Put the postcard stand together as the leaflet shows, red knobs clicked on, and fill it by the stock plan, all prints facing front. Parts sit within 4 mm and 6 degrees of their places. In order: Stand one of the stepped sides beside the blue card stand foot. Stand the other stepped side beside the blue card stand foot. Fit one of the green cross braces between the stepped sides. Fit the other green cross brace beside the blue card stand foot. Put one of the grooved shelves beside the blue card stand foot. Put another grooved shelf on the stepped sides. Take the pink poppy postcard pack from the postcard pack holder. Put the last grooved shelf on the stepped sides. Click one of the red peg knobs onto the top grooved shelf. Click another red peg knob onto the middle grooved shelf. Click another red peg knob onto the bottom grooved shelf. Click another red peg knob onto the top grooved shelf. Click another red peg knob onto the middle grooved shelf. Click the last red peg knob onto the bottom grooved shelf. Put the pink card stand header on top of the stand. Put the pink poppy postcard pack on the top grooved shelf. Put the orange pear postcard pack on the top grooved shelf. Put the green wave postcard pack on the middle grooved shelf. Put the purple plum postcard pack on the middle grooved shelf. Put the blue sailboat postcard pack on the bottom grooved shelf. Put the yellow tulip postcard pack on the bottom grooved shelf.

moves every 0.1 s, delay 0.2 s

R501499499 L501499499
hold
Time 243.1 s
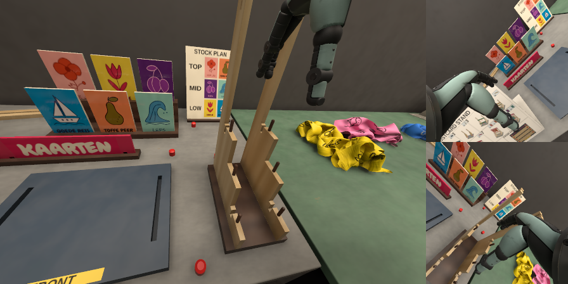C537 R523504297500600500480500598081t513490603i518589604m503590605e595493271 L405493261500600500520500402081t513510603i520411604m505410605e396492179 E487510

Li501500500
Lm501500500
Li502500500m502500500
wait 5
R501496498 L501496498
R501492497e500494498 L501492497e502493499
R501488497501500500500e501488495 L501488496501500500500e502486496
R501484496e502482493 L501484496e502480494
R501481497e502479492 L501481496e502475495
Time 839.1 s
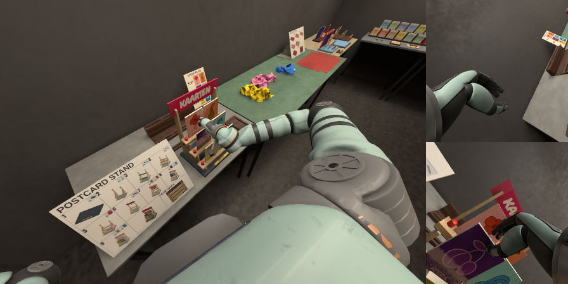C550 R491614373477579557441442556024t512521605i518558606m504557606e585566334 L358571271488587549521550416020t512477605i520444606m505444606e406603242 E470550

hold
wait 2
R500498500
R499498501
R498499501
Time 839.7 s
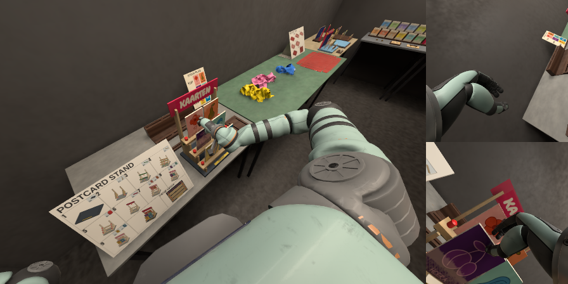C550 R491614373477579557441442556024t512521605i518558606m504557606e584566334 L358571271488587549521550416020t512477605i520444606m505444606e406603242 E470550

hold
R499498500
hold
R500498500
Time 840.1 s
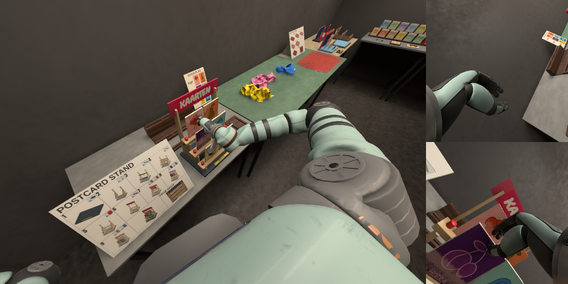C550 R490614374477579557441442556024t512521605i518558606m504557606e584566335 L358571271488587549521550416020t512477605i520444606m505444606e406603242 E470550

hold
hold
R500499499
hold
hold
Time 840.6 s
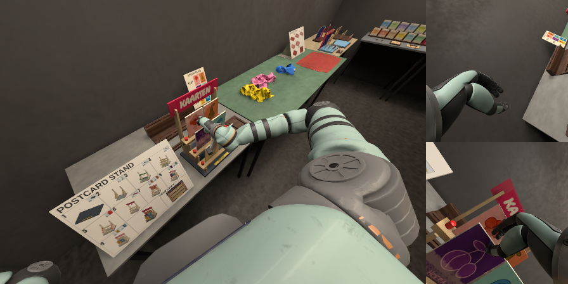C550 R490614374477579557441442556024t512521605i518558606m504557606e583566335 L358571271488587549521550416020t512477605i520444606m505444606e406603242 E470550

hold
hold
R498498500
R496499501
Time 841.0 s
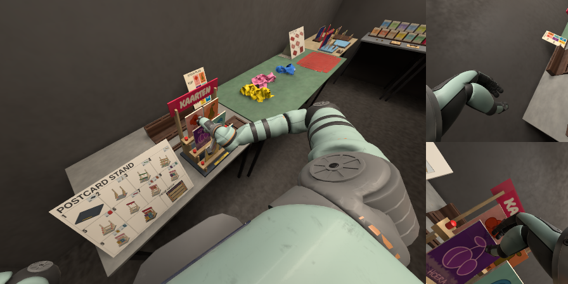C550 R490614374477579557441442556024t512521605i518558606m504557606e583566335 L358571271488587549521550416020t512477605i520444606m505444606e406603242 E470550

R497503501e494502502
R499507501e495503501
R500509500e496505500
R501509499
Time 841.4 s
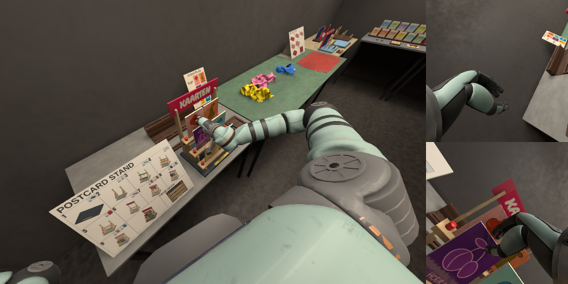C550 R488615375477578558441442556024t512521605i518558606m504557606e582567335 L358571271488587549521550416020t512477605i520444606m505444606e406603242 E470550

R502506497
R503502497
R504500497
R504499496
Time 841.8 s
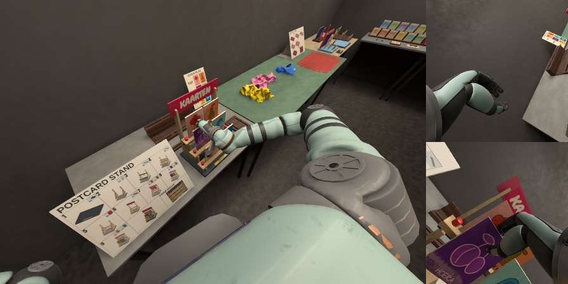C550 R489619375477579557441442556024t512521605i518558606m504557606e581569335 L358571271488587549521550416020t512477605i520444606m505444606e406603242 E470550

R503498496
R502498497
hold
R501499499
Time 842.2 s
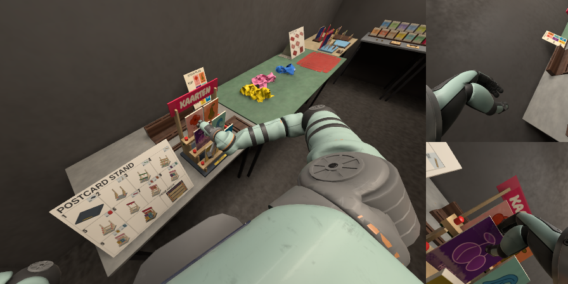C550 R490619374477579558441442556024t512521605i518558606m504557606e583569334 L358571271488587549521550416020t512477605i520444606m505444606e406603242 E470550

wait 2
R501499498
R502498498
R502498498
R502499498
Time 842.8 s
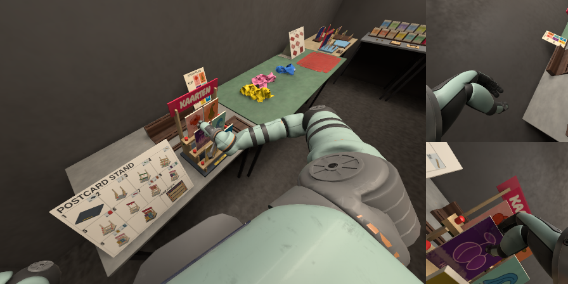C550 R490619373477579557441442556024t512521605i518558606m504557606e583569334 L358571271488587549521550416020t512477605i520444606m505444606e406603242 E470550

hold
R501498498
R501498498
hold
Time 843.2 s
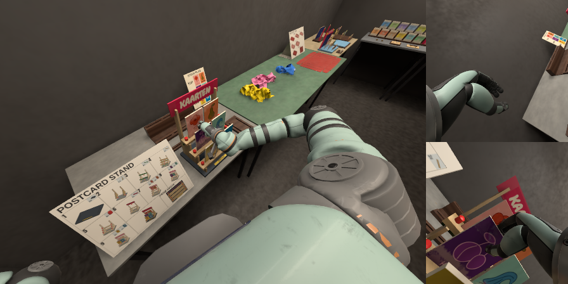C550 R491620373477579557441442556024t512521605i518558606m504557606e583569334 L358571271488587549521550416020t512477605i520444606m505444606e406603242 E470550

hold
R501499498
hold
R501498499
hold
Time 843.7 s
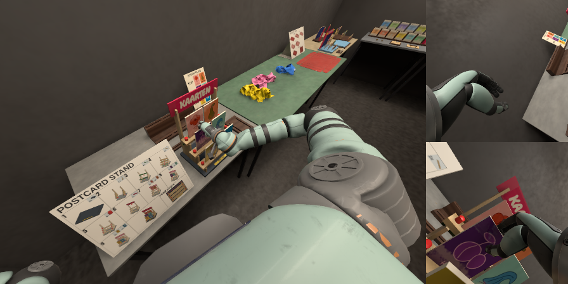C550 R491620373477579557441442556024t512521605i518558606m504557606e584569334 L358571271488587549521550416020t512477605i520444606m505444606e406603242 E470550

hold
R500499500
R499498500
R499497500
R499495500
